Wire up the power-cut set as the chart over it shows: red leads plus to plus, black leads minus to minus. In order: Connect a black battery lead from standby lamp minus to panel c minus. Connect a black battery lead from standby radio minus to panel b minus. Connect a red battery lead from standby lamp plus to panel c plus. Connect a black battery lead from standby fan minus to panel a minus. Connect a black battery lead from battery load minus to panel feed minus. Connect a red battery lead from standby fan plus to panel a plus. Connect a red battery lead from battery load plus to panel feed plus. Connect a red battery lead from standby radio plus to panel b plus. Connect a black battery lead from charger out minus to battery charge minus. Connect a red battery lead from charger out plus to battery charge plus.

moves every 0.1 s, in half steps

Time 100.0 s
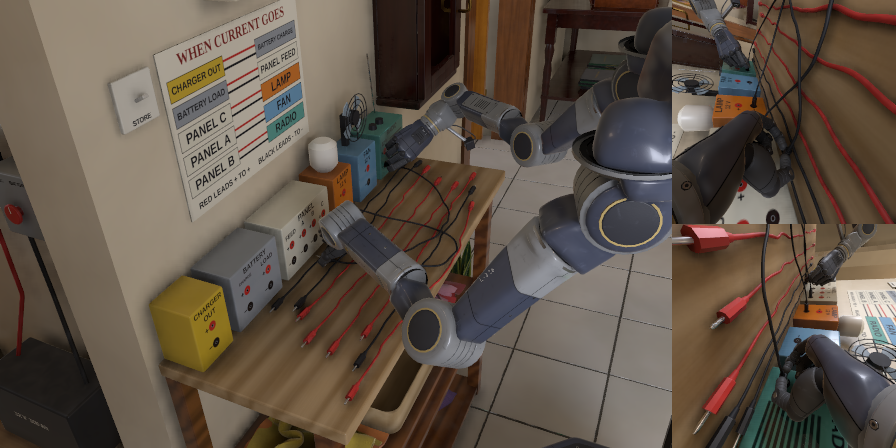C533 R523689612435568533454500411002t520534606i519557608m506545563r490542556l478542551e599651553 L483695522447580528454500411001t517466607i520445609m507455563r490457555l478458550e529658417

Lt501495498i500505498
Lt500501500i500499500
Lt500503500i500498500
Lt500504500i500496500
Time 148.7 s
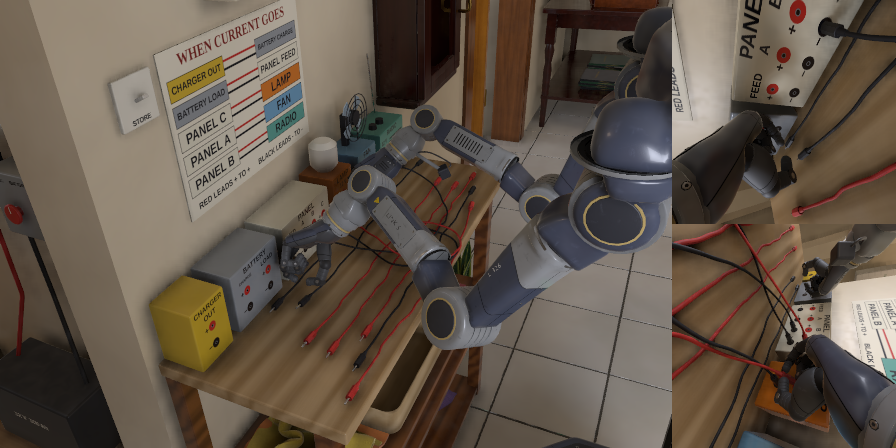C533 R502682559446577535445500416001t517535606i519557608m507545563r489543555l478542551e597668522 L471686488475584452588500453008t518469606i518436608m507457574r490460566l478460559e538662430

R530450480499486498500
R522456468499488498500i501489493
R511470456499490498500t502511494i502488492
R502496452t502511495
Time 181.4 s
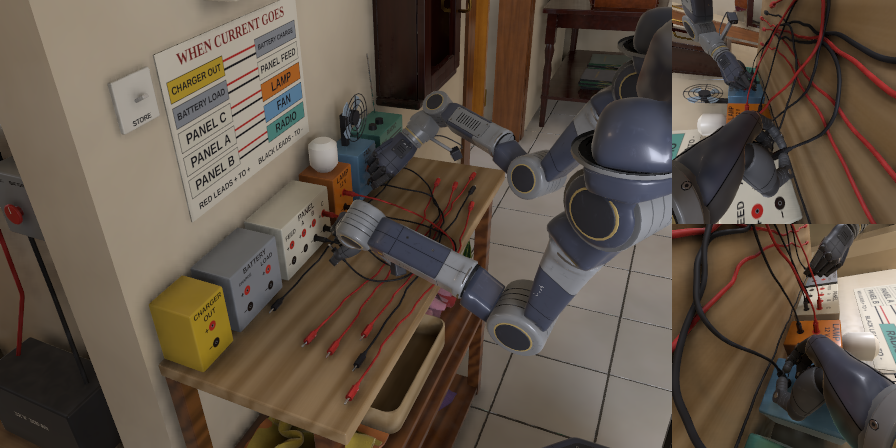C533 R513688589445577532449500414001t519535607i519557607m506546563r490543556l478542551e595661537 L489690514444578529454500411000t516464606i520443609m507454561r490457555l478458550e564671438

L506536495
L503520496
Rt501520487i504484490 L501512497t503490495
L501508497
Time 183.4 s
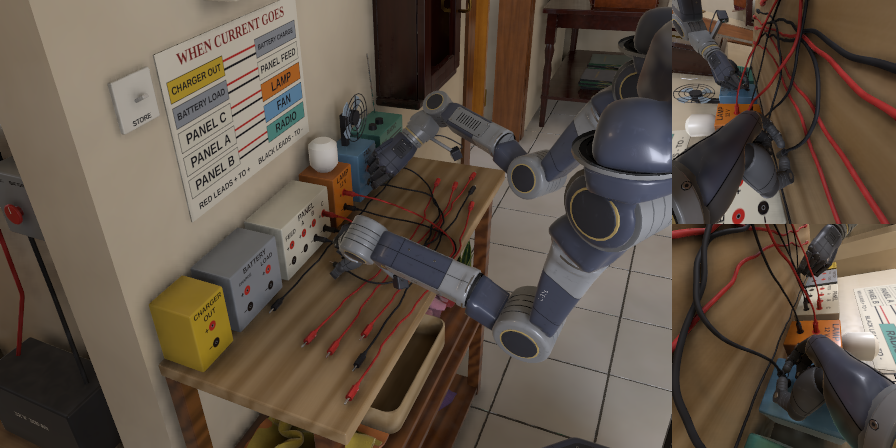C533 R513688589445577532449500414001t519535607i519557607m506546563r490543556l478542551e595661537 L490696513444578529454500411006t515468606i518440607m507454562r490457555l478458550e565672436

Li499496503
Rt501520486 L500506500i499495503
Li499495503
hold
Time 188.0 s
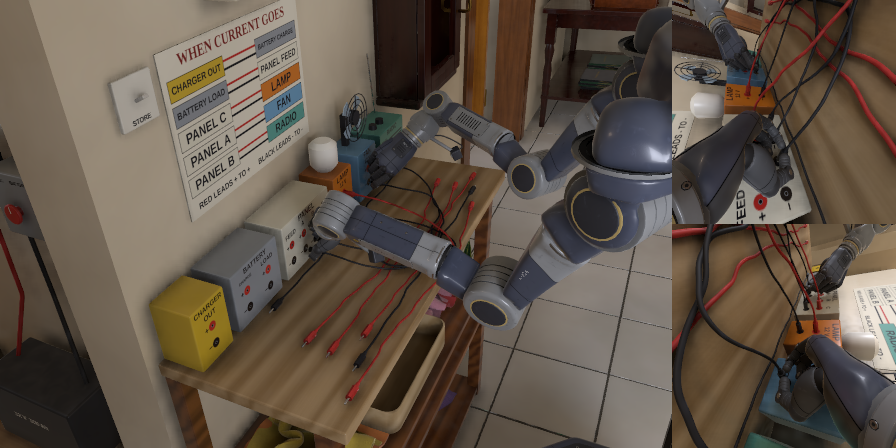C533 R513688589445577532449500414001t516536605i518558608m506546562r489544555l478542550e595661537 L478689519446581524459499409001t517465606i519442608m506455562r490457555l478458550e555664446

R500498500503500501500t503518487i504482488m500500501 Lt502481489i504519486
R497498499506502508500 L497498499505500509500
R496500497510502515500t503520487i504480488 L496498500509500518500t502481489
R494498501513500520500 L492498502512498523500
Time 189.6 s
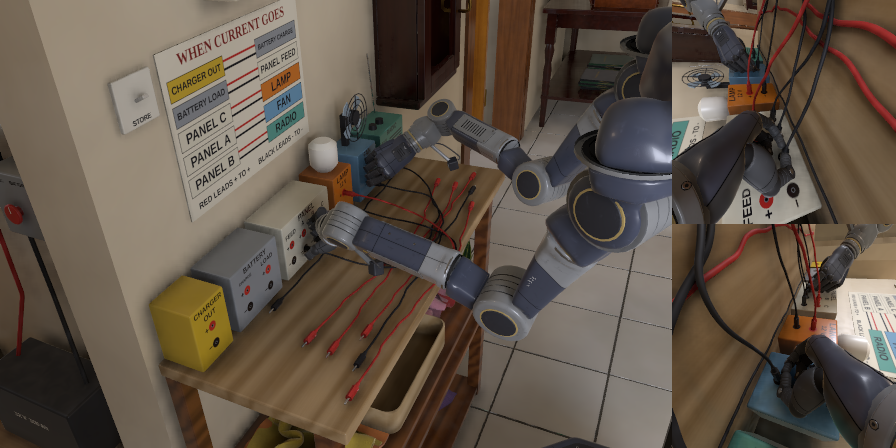C533 R509686591434564540449500414000t517543603i519552606m506544565r490542558l479541552e596663534 L475688521433568530459500409001t519465606i520443607m506455562r490457555l478458550e558667443

Rt501500501m500500504r500499503l500499503
Rm500499504r500499503l500499503 L493500499
hold
R500506500
Rt501497502i500500499m500500502r500500502l500500501
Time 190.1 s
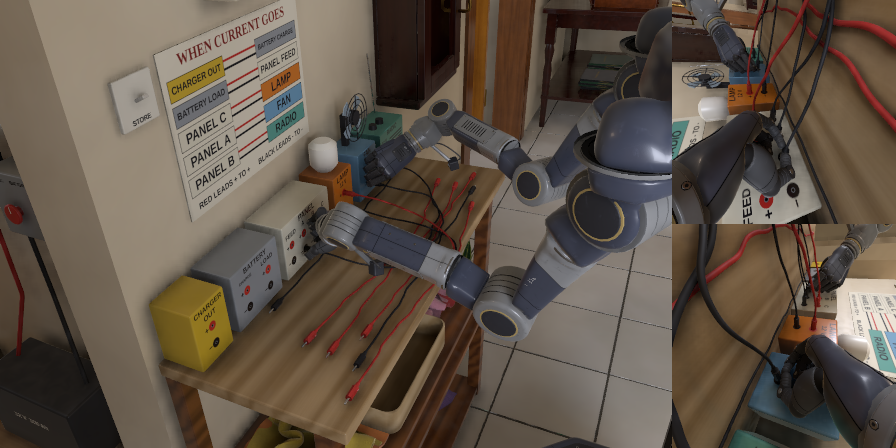C533 R509687591434564540449500414000t517542604i519553607m506543570r490541562l479539555e596663534 L475688521433568530459500409001t519465606i520442607m506455562r490457555l478458550e558667443

Rt501491504i499506500m500500502l500500503
Rt501488504i499509501m500500502r500499503l500500504
Rt501487505i499508501m500500502r500500502
Rt502488504m500500502r500500502
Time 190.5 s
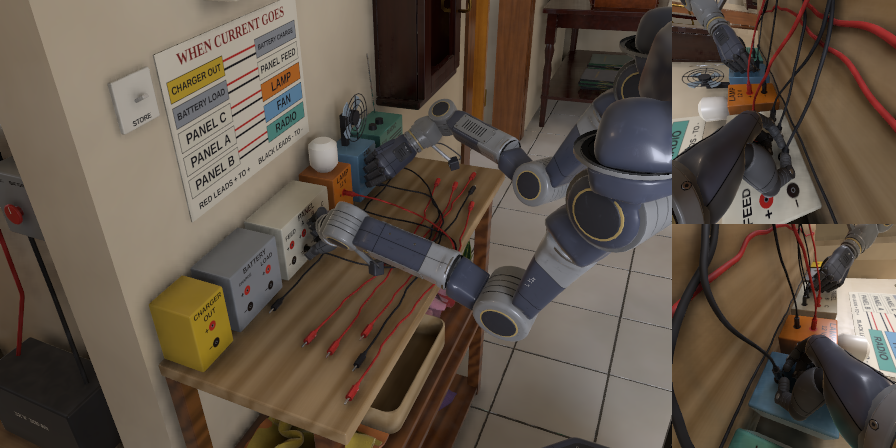C533 R509687591434564540449500414005t517533607i518562608m506543572r490540565l479539559e596663534 L475688521433568529459500409001t519465606i520443607m506455562r490457555l478458550e558667443

Rt501496500m500500502l500500502
Rt500500499i500501500
Rt500502499
hold
R498500496t500501499
R497500495
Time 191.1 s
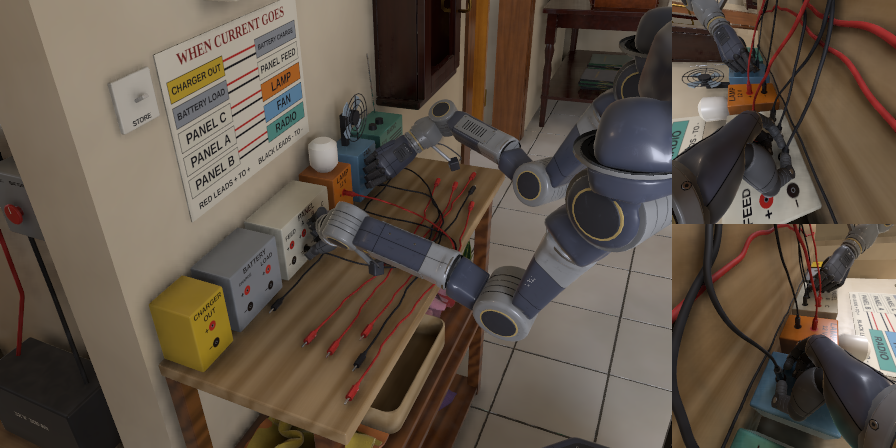C533 R509687591434564540449500414008t518530607i518564608m506543574r490540566l479539560e596664534 L475688521433568529459500409001t519465606i520443607m506455562r490457555l478458550e558667443

R497500495l500501501
R499498494
hold
R502498495499500498500
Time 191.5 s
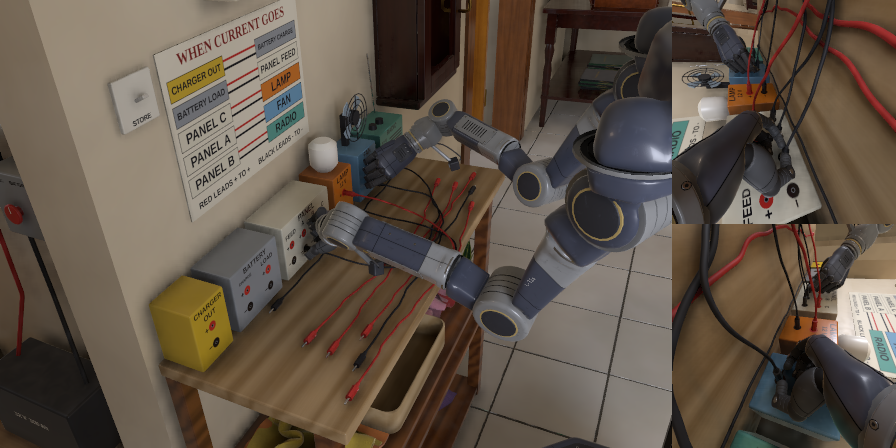C533 R509687591434564540449500414008t518530606i518564608m506543574r490541566l479539561e596664533 L475688521433568529459500409001t519465606i520442607m506455562r490457555l478458550e558667443

R506498495498498496500l500500499
R511498494496496493500
R515496494495496491500
R517496493495494491500
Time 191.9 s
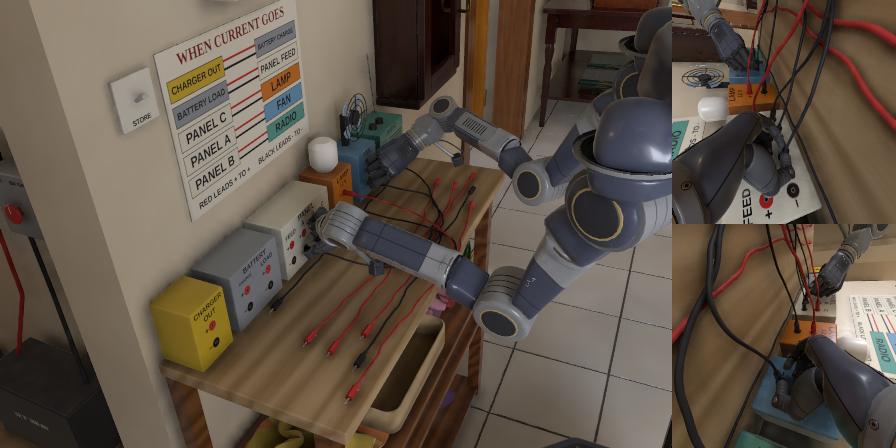C533 R512687589437568536451500413008t518530606i518564608m506543574r490540566l479539560e597663534 L475688521433568529459500409001t519465606i520442607m506455562r490457555l478458550e558667443

R514496493495494491500
R511496494496496493500
R509498495498498496500
R505498497499498498500
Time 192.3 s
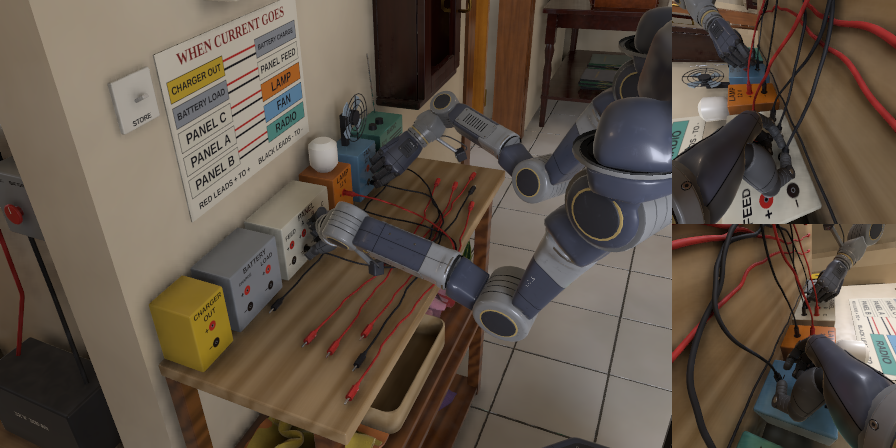C533 R514686588438572533453500412008t518530606i518564608m506543574r490540566l479539560e597663536 L475688521433568529459500409001t519465606i520442607m506455562r490457555l478458550e558667443

hold
hold
R499500498
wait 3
R499504498503498505500
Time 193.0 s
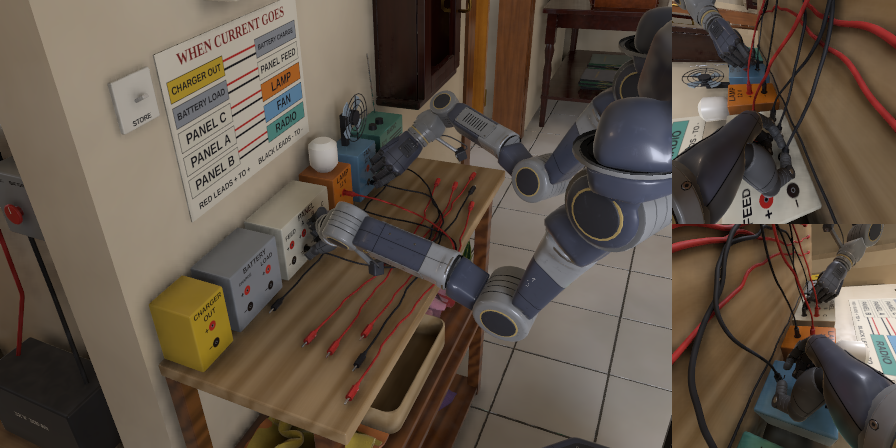C533 R514686589438572532454500411008t518530606i518564608m506543574r490540566l479539560e597662536 L475688521433568529459500409001t519465606i520442607m506455562r490457555l478458550e558667443

R499508498506496511500
R499510498505496509500
R497510499503496505500
R500508500
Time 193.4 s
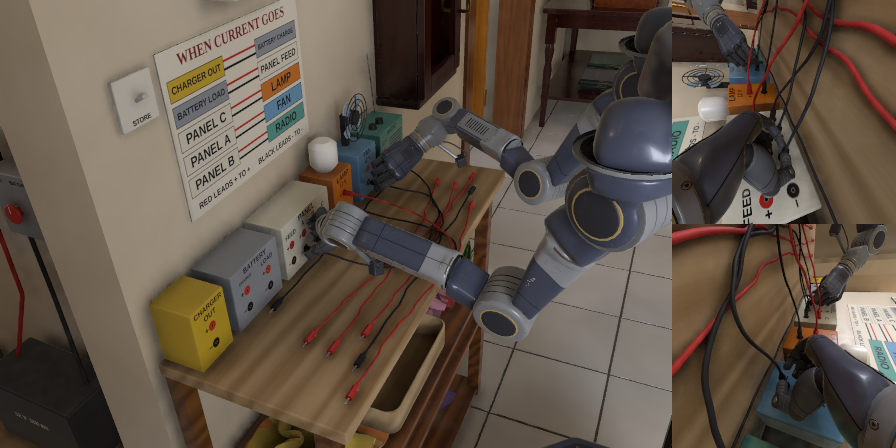C533 R514689589433567532457500410008t518530606i518564608m506543574r490540566l479539560e598663535 L475688521433568529459500409001t519465606i520443607m506455562r490457555l478458550e558667443

R500504500
hold
R499500498
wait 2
Rt500505500i500495500
hold
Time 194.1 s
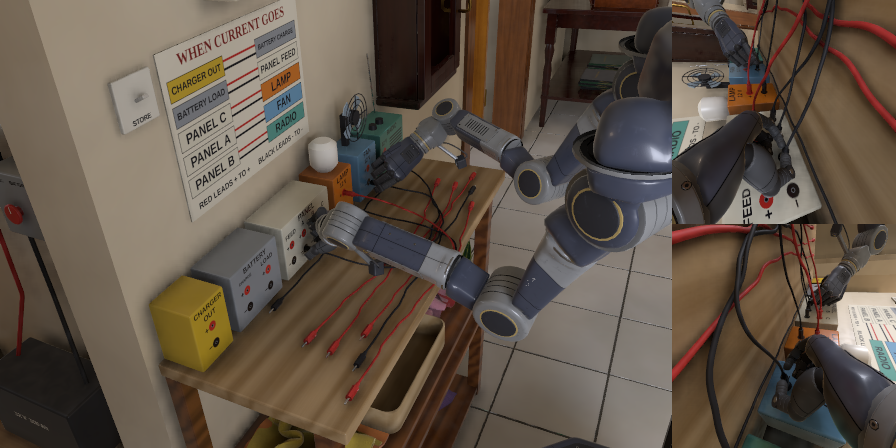C533 R514689589433567532457500410007t518531606i518563608m506543574r490540566l479539560e598663535 L475688521433568529459500409001t519465606i520442607m506455562r490457555l478458550e558667443

Ri501495500
Ri501494500
Rt500496500
Rt500498500i500499499
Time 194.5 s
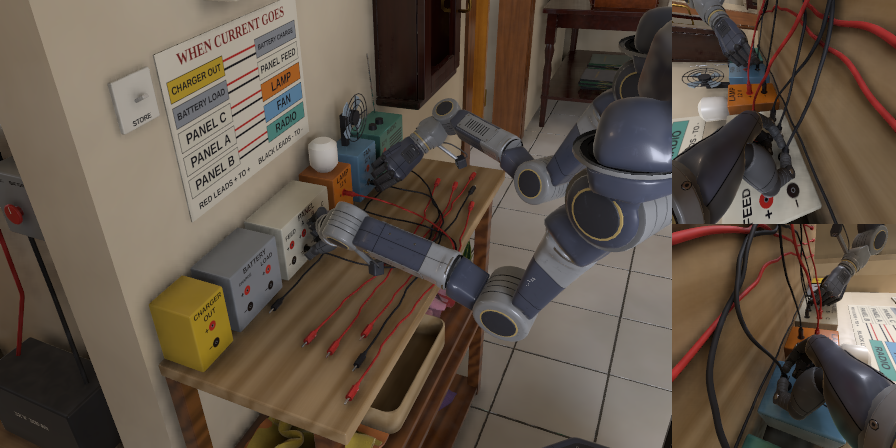C533 R514689589433567532457500410001t518534607i519557609m506543574r490540566l479539560e598663535 L475688521433568529459500409001t519465606i520442607m506455562r490457555l478458550e558667443

Rt501507496i501494495m500500499r500500499l500500499
Rt502515492i503487490m500500497r500500497l500500497
Rt502520488i504482487l501500497
Rm500500497r500500497
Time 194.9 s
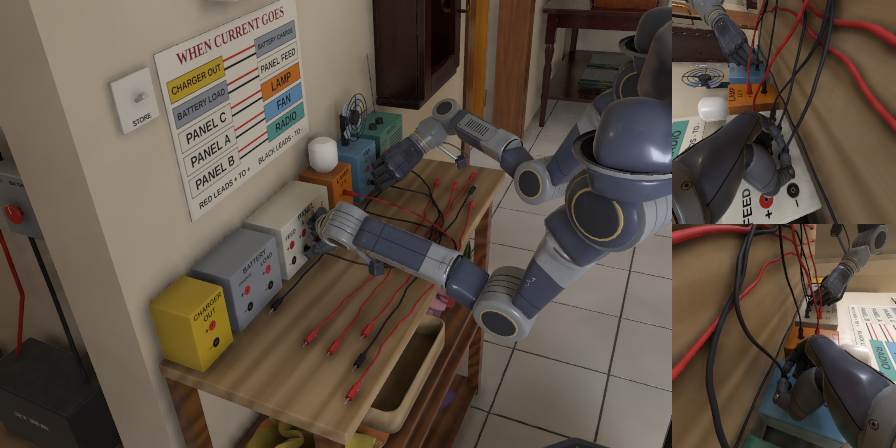C533 R514689589433567532457500410001t518534606i519557608m506543571r490540563l479540557e598663535 L475688521433568529459500409001t519465606i520442607m506455562r490457555l478458550e558667443

Rt502521488i504481487m500500497r500500497l501501498
Rt501517491i503484490m500500497l500500498
R497498499500502500500t501512493i503487493m500500497r500500497l500500498
R490496503499506498500t500509494i501490494m500500497l500500498
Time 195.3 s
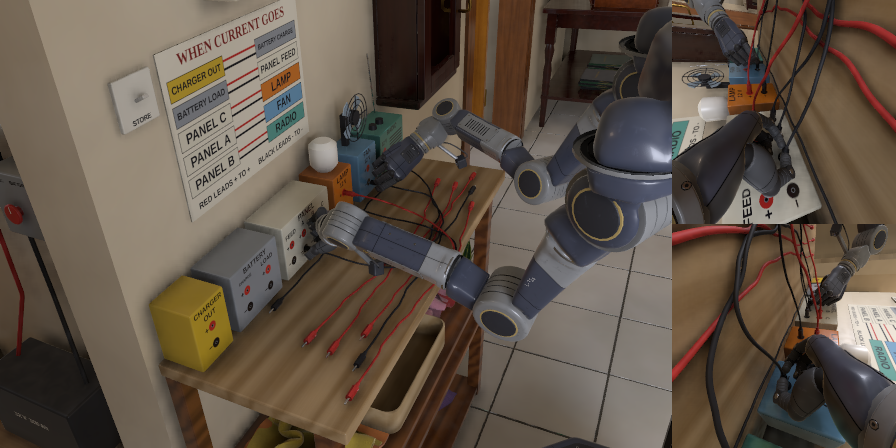C533 R514689589433567532456500410001t518534607i518556608m506543568r490540560l479540555e598663535 L475688521433568529459500409001t519465606i520442607m506455562r490457555l478458550e558667443

R485494506498506496500t500511494i502489494m500500497r500501497l500501498
R481494508t500513493i503487493m500500497l500501498
R482496509t499515492i503485491r500501498l500501498
R482496509t499517490i503484489m500501498r500501498l500501498
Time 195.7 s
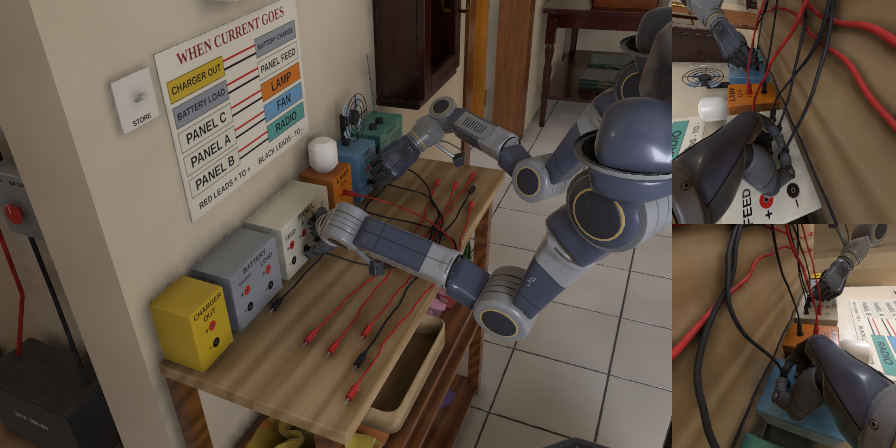C533 R512688589435569533454500411001t520534606i518556608m507543564r490541557l478541552e596662536 L475688521433568529459500409001t519465606i520442607m506455562r490457555l478458550e558667443

R484498508t499519489i504482488
R486498507t500520488i504480486m500501499r499501499
R486498507t499520488m500501499r499502499
Rt500520488i504481487
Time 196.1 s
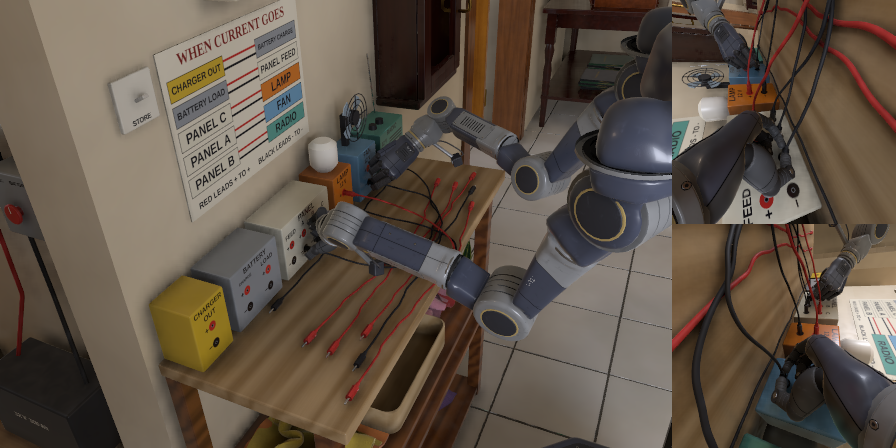C533 R512689590435569533454500411002t521534606i519557608m507545563r490542556l478542551e596662537 L475688521433568529459500409001t519465606i519442607m506455562r490457555l478458550e558667443

Rr500501500
R492498506
R494498505
hold
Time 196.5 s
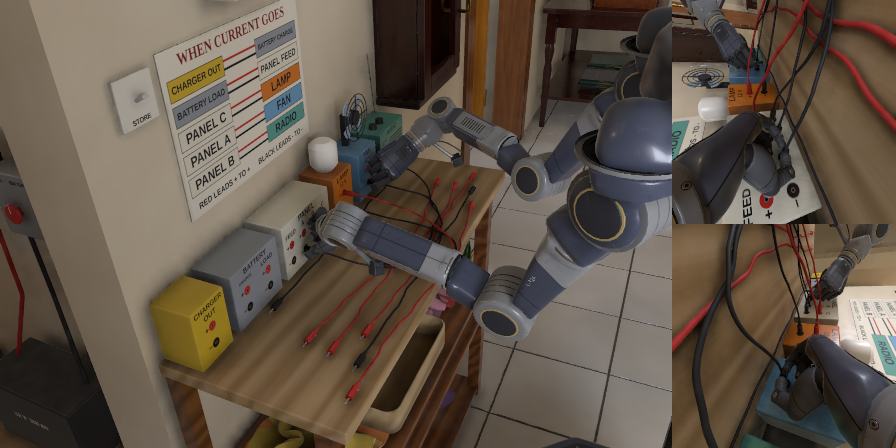C533 R512689590435569533454500411002t521534606i519556608m507545562r490543556l478542551e596662536 L475688521433568529459500409001t519465606i520442607m506455562r490457555l478458550e558667443

hold
R488498506
R484498508
R482496509
R481496512
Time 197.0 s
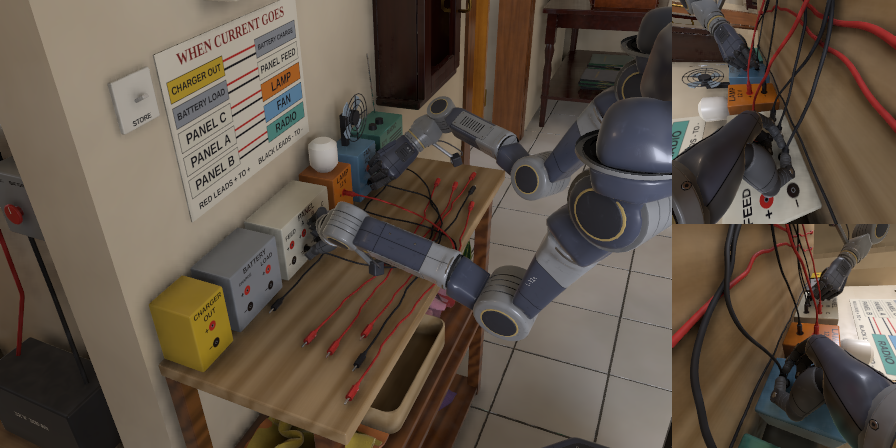C533 R511688590436569533454500411002t522534606i519556607m507545562r490543556l478542551e595661537 L475688521433568529459500409001t519465606i520442607m506455562r490457555l478458550e558667443

hold
hold
R489498508
R492498506
hold
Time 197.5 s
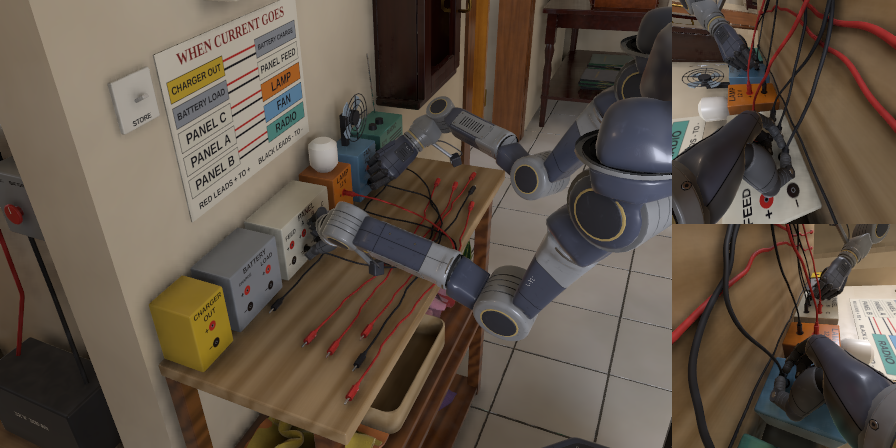C533 R511688590435569533454500411002t523534606i519556607m507545562r490543556l478542551e596661537 L475688521433568529459500409001t519465606i520442607m506455562r490457555l478458550e558667443

hold
R493498504t498516491i503485491 L495500498t501485492i502514492
R495498503t499506498i501495498 L496500497t500495498i500505498
R498498501t500499500i500501500 L499500498t500501500i500499500
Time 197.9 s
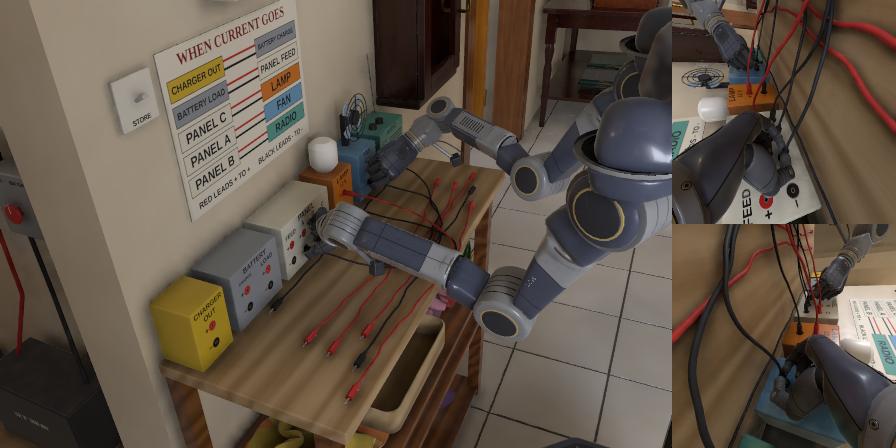C533 R511688590435569533454500411002t523534606i519556607m507545562r490543556l478542551e596662536 L475688521433568529459500409001t518465606i519442607m506455562r490457555l478458550e558667443

R501498497t500497500i500502500 L501498497t500502500i500498500
R506490495t500496502i499503500 L504492495t500504500i500496500
R511480492t500495502i499504500 L510486493t500504501
R521470489500506500500t499497500i499504500m500500501 L520474487502498499500t500503500i500497500m500501502r500501502l500501501
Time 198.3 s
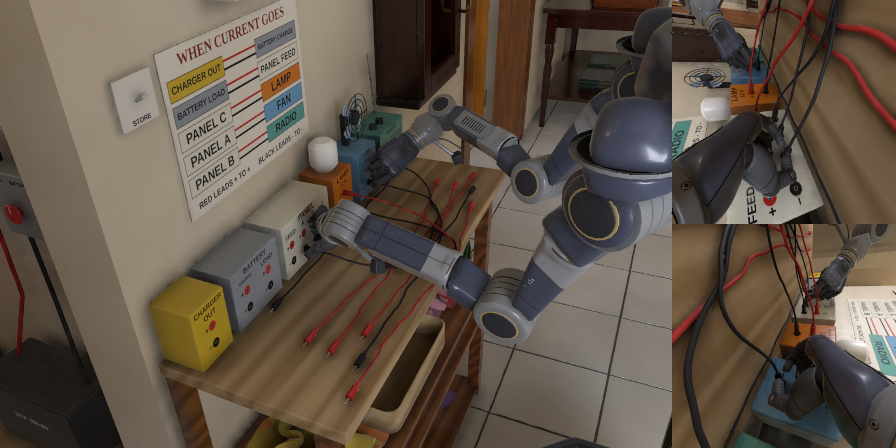C533 R512686589435568534453500411009t523529608i518560607m507545562r490543556l478542551e596663535 L476686520433568529460500408007t518469607i519439607m506455563r490457555l478458550e559668442

R529464487497514499500t497500499i499504500m500499505r500500503l500500503 L528464481501494497500m500501506r500502504l500501503e520508499
R530464489494522497500t496502499m500499506r500498506l500499504 L531458477501482497500t499500500i499498501m500501509r500502507l501502506
R529466494492530493500m500500506r500496505l501497504 L529460474500470496500t499500500m500501507l500500504
R528468497492534493500t498501500m500500506r500498505l501498504 L526462473502466495500m500500505l500500502
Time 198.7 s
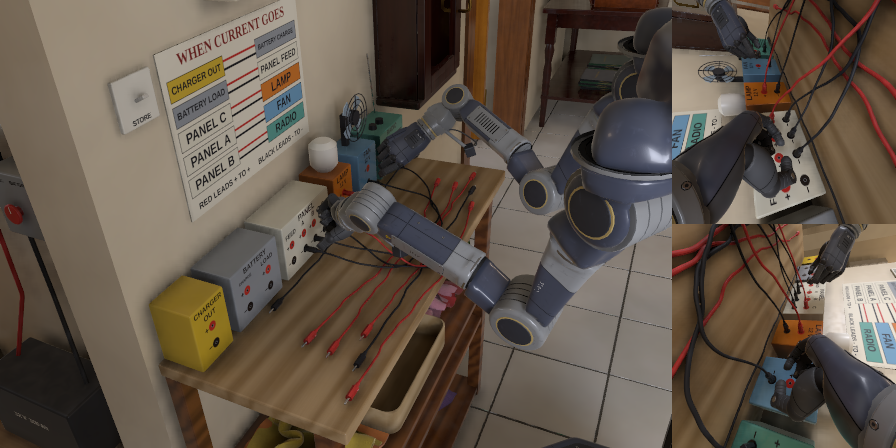C533 R519679588445572542438498422009t519530606i518563607m507544569r490540561l478540555e600667531 L483678515431570519475501403008t518470607i518436608m506457571r490459562l478460556e565670441

R527470499492536493500m500500505r500501503l500500503 L524466469502466495500m500499503r500500502l500500502
R524474503492536493500t499500500m500500502r500501503l500500503 L523472463502466495500m500499502r500500502
R523476506492534493500m500500502r500500502 L522478459503466494500r500500502
R523480513492534493500i500500501 L520486456503466494500m500500501r500500502l501500502
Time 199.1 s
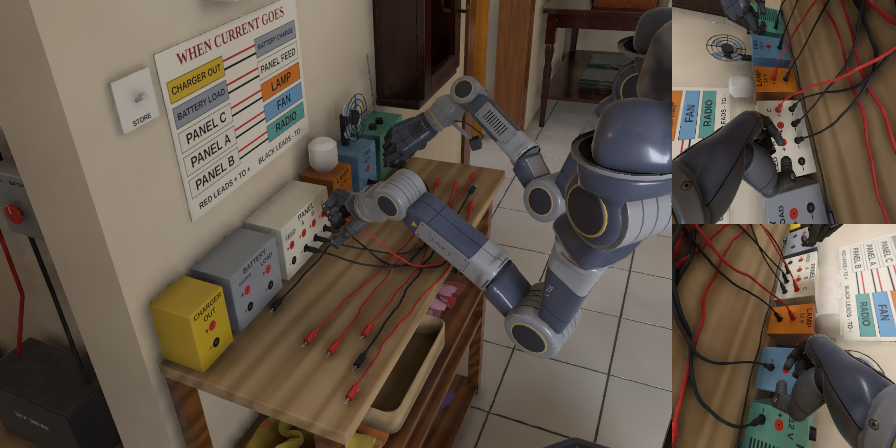C533 R525673590461578550419497441008t518530606i518563607m507544573r490541565l478539559e601669527 L487672507431573503500504400008t518470606i518436608m506456574r490459564l478460557e571672438

R521486518492536493500r500499501l501500501 L521494453501466493500
R517490525492536493500 L519498450501466493500
R516494530492534493500 L518498448502466495500l500501501
R515496533492534493500 L518500448502466495500
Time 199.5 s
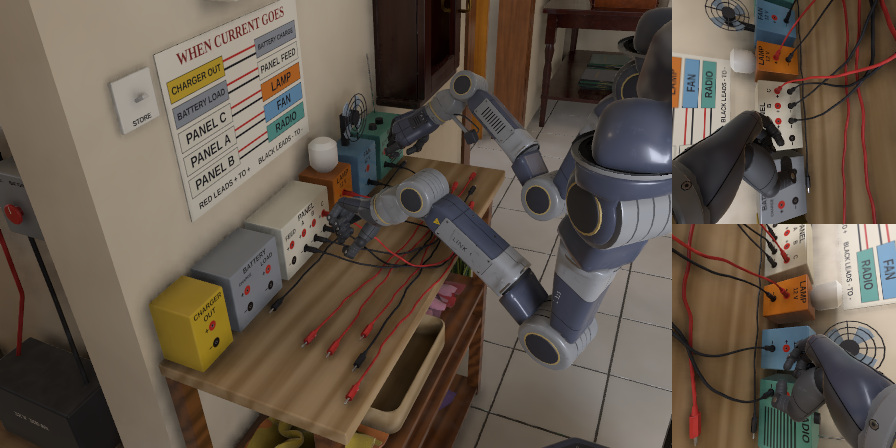C533 R530672596479583552406499465008t518530606i518564608m507544574r490540566l479539559e600668527 L492672495436576487526505404008t518470606i518436608m506457574r490459566l478461559e576674433

R514498536492534493500 L519500450502466495500
R514500536492534493500 L516498449502466495500
R514500536493536495500 L516500449502466495500
R516502535493536495500 L517502450502466495500
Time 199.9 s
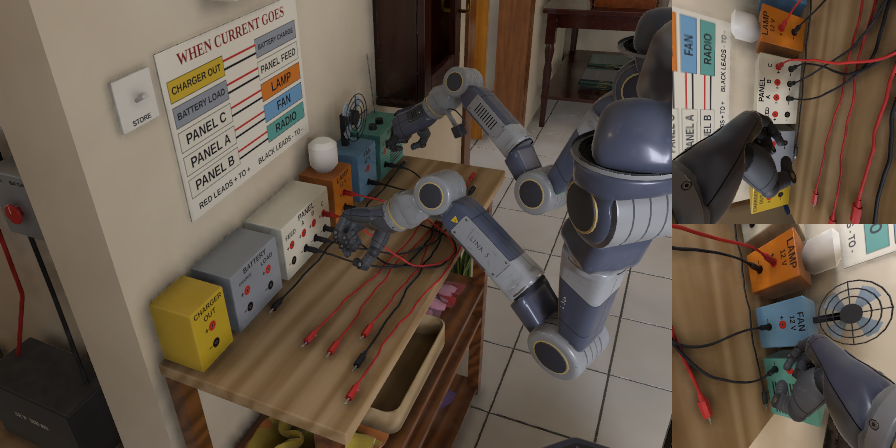C533 R533673604497587549400502491008t518530606i518564608m507544574r490540566l479539559e597666530 L495672484445579473550505413008t518470606i518436608m506457574r490459566l478461560e578676429

R516504535492534493500 L517504450500466496500
R515506533492534493500 L516510453501466493500
R517508532492536493500 L515516456501466493500
R518514529492536493500 L514524459502466495500
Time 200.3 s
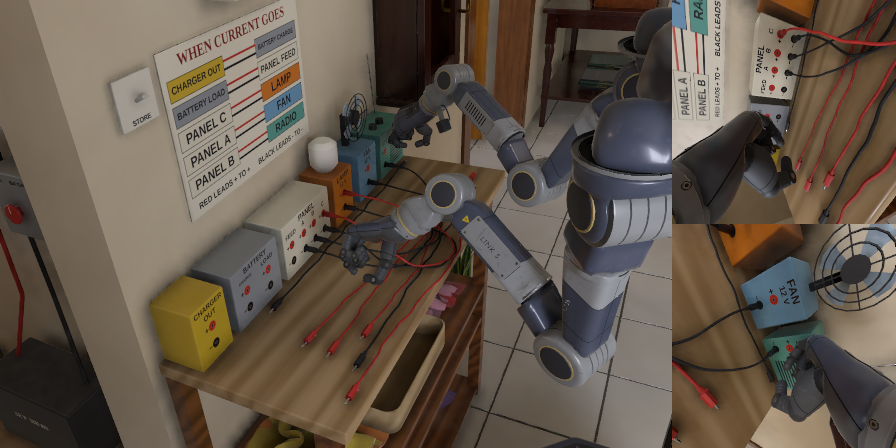C533 R537675611512590543401507514008t518530606i518564608m507544574r490540566l479539559e593663532 L499675475455581462568503427008t518470606i518436608m506457574r490459566l478461560e580676426

R518516529494534492500 L512530462502466495500e510500493
R517518527494534492500 L511536465502466495500
R517520525493534495500 L513538468502468495500
R515518519494526497500 L509532475500474496500
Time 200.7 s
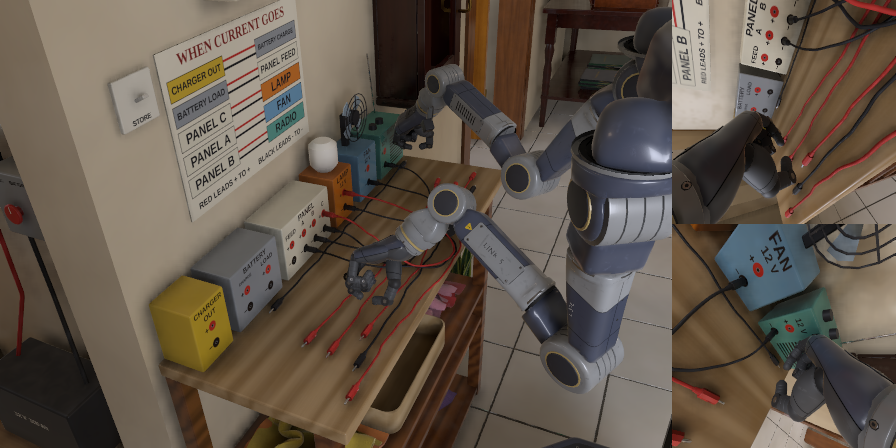C533 R542680617528591531410514541008t518530606i518564608m507544574r490540566l479539559e591660535 L502683466471584453586501448008t518470606i518436608m506457574r490459566l478461560e582677423

R509510513496518497500 L507522483500482496500
R505504504 L504512491
L503502496500498500500
R503498496502500499500
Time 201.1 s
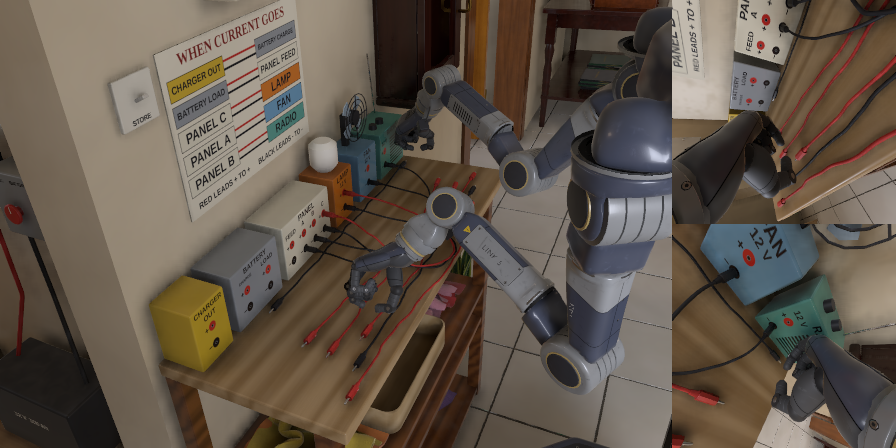C533 R542681619530591528412515545008t518530606i518564608m507544574r490540566l479539559e590659536 L503686465475584452589500454008t518470606i518436608m506457574r490459566l478461560e582677423

hold
L499500498
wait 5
R502498499
hold
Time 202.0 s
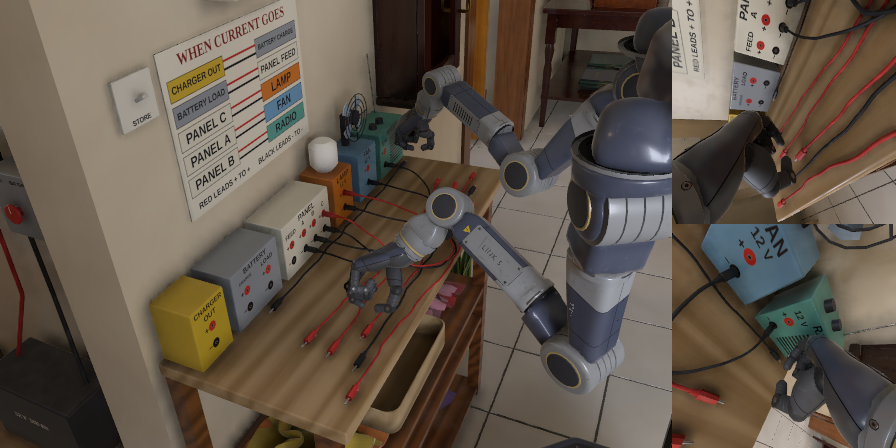C533 R543681619531591528412515546008t518530606i518564608m507544574r490540566l479539559e590659536 L503686465475584452589500453008t518470606i518436608m506457574r490459566l478461560e582677423

hold
hold
L500510496
L498524492
L498538488500502500500
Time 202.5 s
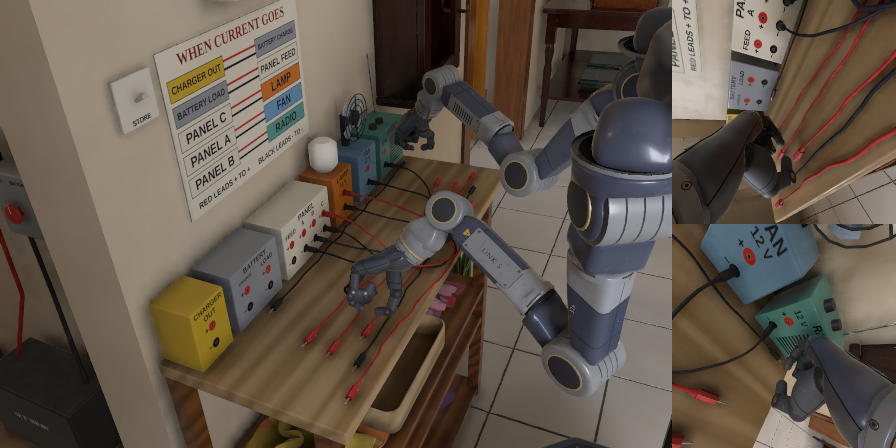C533 R543681619531591528412515546008t518530606i518564608m507544574r490540566l479539559e590659536 L502688464474584452588500453008t518470606i518436608m506457574r490459566l478461560e582677421

L497544486502504499500
L497534490
L499520494
L501512497
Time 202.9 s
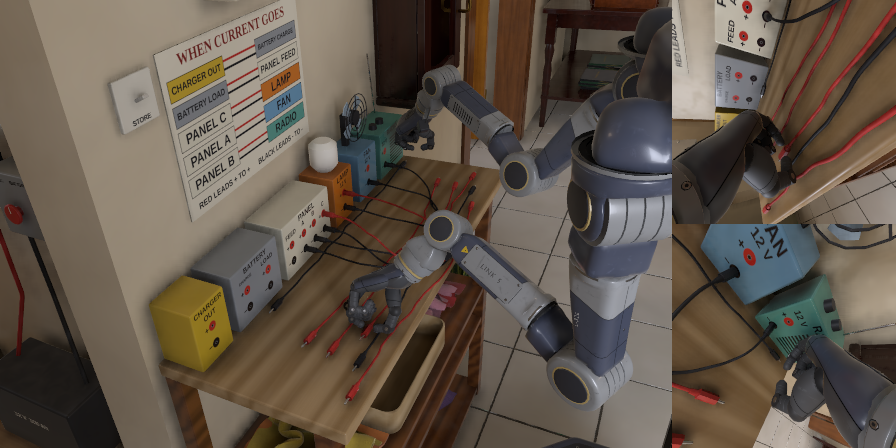C533 R543681619531591528412515546008t518530606i518564608m507544574r490540566l479539559e590659536 L502696463474584453588500452008t518470606i518436608m506457574r490459566l478461560e582678415

L502508499
R501498497
hold
Lt502501501
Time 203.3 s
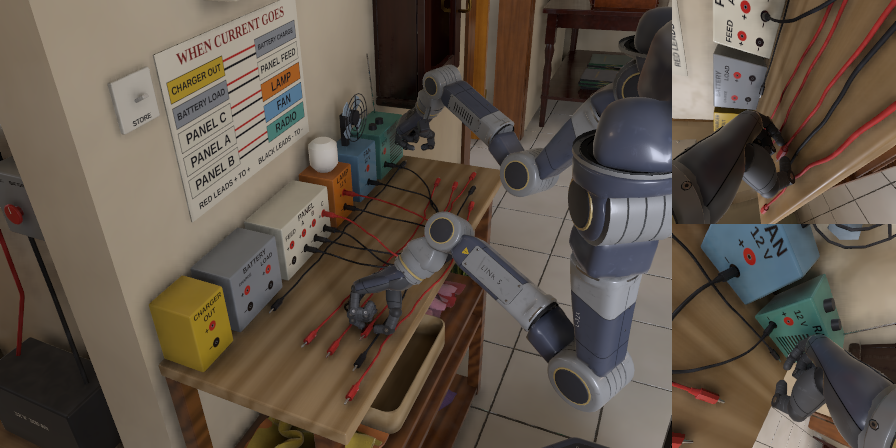C533 R543681619531591528412515546008t518530606i518564608m507544574r490540566l479539559e590659536 L502696463474584453588500452008t516469606i518436608m506457574r490459566l478461560e582678415

hold
Lt502497501i500504500
Lt502496501i501505500
Li501505500
Lt502501500i501505500
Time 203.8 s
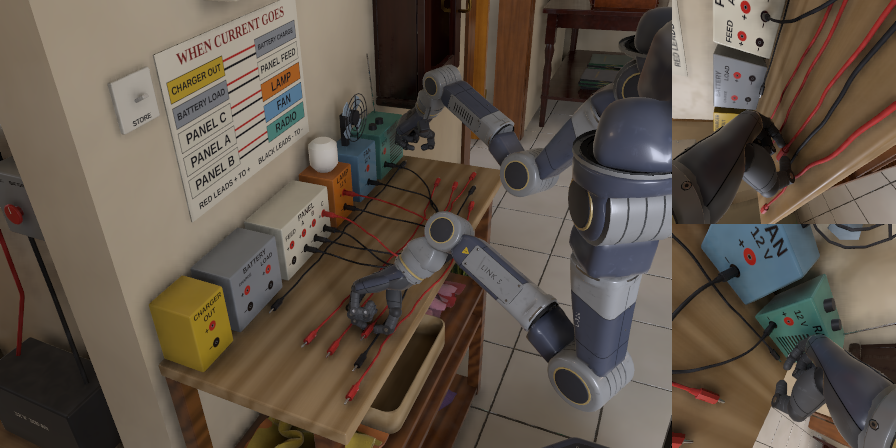C533 R543681619531591528412515546008t518530606i518564608m507544574r490540566l479539559e590659536 L502696463474584453588500452005t516468606i519440608m506457574r490459566l478461560e582678415

Li500505500
Li500505500
Li500505500
Li501505500
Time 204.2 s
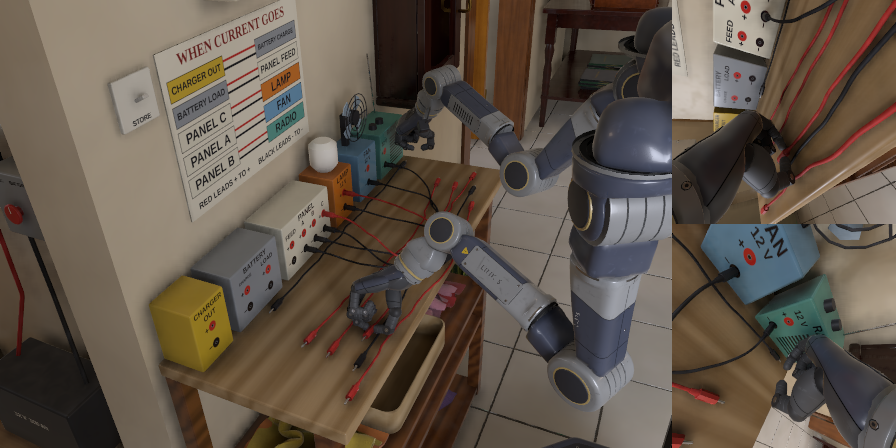C533 R543681619531591528412515546008t518530606i518564608m507544574r490540566l479539559e590659536 L502696463474584453588500452004t516470606i519445608m506457574r490459566l478461560e582678415

Lt502493498i501506496m500500499r500500499l501500499
Lt503484494i503513491m500500497r500500497l501500497
Lt504478489i504518486
L498506496t504479488i505520485m500500497r500500497l501500497
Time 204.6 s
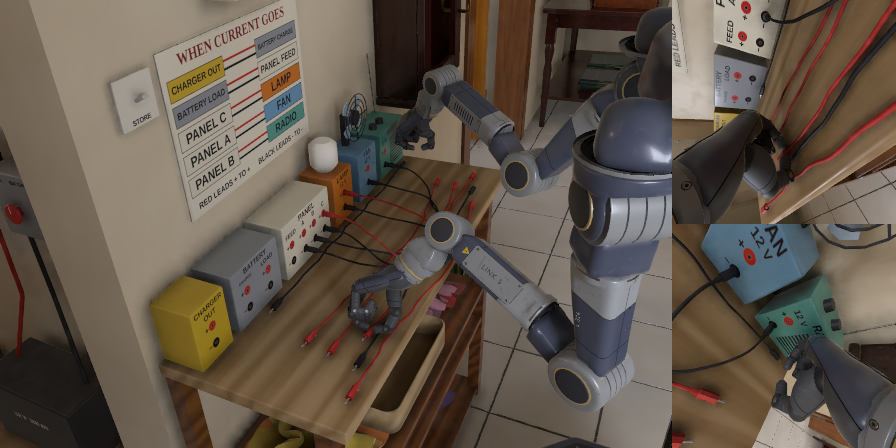C533 R543681619531591528412515546008t518530606i518564608m507544574r490540566l479539559e590659536 L502696463474584453588500452002t516467607i519445609m506456572r490459563l479461557e582678415

Lt504479487m500500497r500500497l501499497
Lt504479487i505521484m500500497
Lm500500497r500500497l500500498
L494502489i505522484m500500497r500499497l500500498
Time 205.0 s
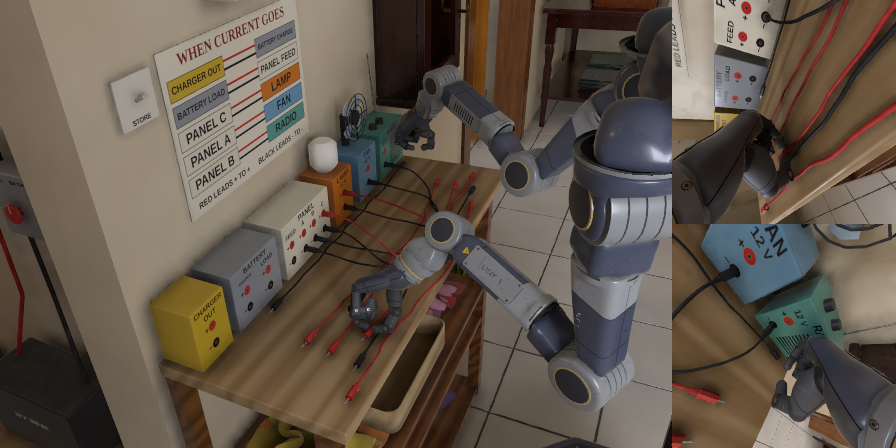C533 R543681619531591528412515546008t518530606i518564608m507544574r490540566l479539559e590659536 L502696463474584453588500452001t516467607i519445609m506456568r490460560l479460554e582678415

L490498481
L484490470t504478486i505522483m500500497r500499498l500499498
L483484464
L480486458t503482489i504519486m500500497r500499498
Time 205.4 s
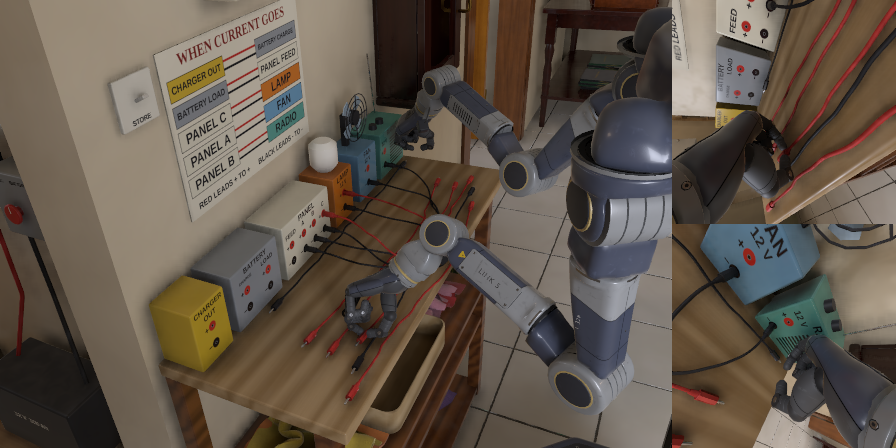C533 R542681619531591528412515546008t518530606i518564608m507544574r490540566l479539559e590659536 L499694458474584453588500452001t516467607i519445610m506456565r490459557l479460552e582678414

L477492451t503486492i503516490m500499497r500499498l500499499
L474496446t503489494i503513492
L474498446m500499499r499499499l500499499
L473500444i503513491
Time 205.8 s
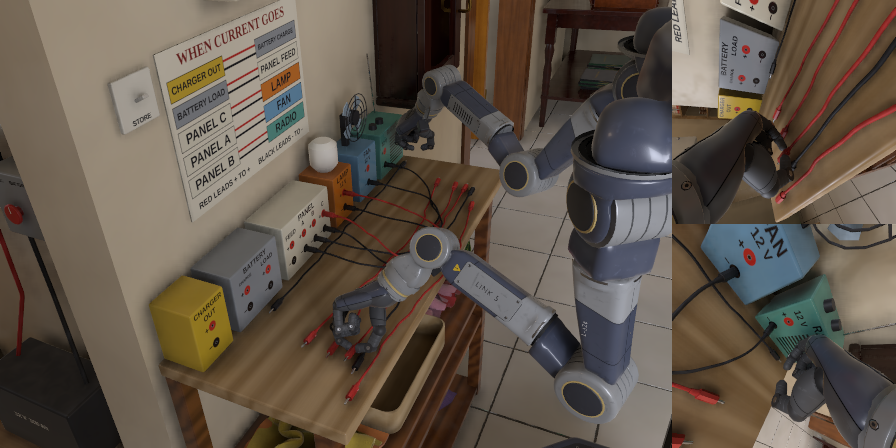C533 R543681619531591528412515546008t518530606i518564608m507544574r490540566l479539559e590659536 L493693447474584453588500452002t517467608i518445610m506455562r490458556l478459551e583678410

L474500446
L479502455
L484506465t501489493
L488510473498500501500
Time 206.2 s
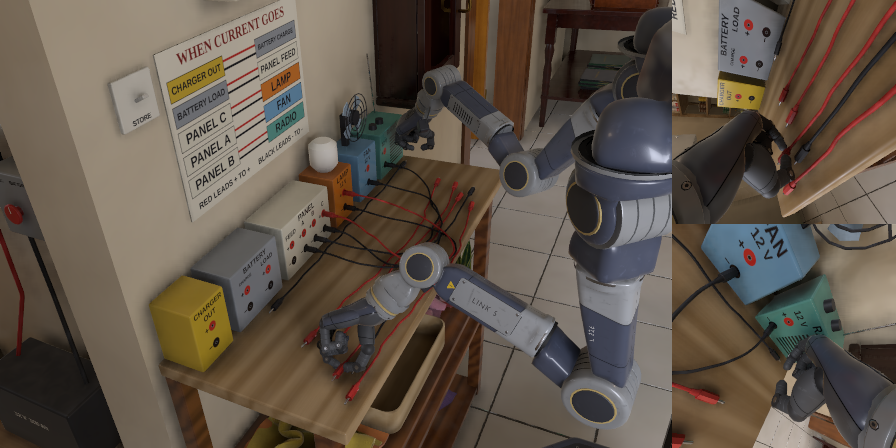C533 R543681619531591528412515546008t518530606i518564608m507544574r490540566l479539559e590659536 L488694437474584453588500452002t517467608i519445610m506455562r489457556l478458550e584678408

L492512480
L494510485
L496506488
Lt501488493i503514491m500500501
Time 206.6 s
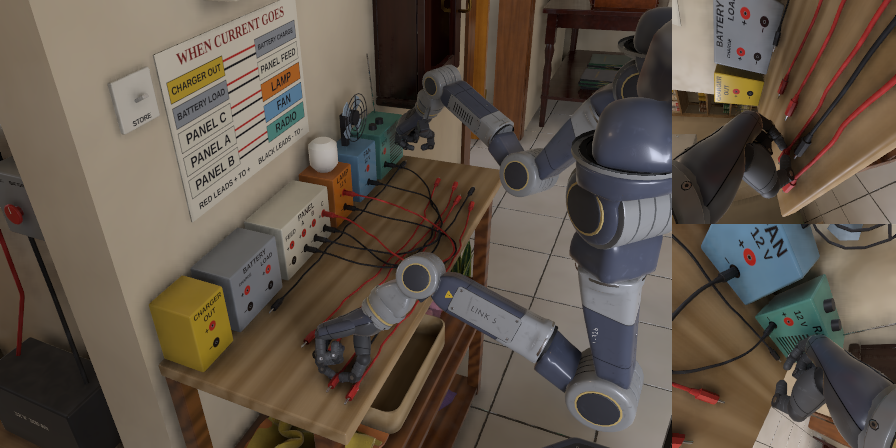C533 R543681619531591528412515546008t518530606i518564608m507544574r490540566l479539559e590659536 L487696434474584452588500452002t517467607i519445610m506455562r489457556l478458550e584678407

Lt502486492i504516490
Lt502484491i504518488
Lt502482489i504520486
Lt502485491i504516489
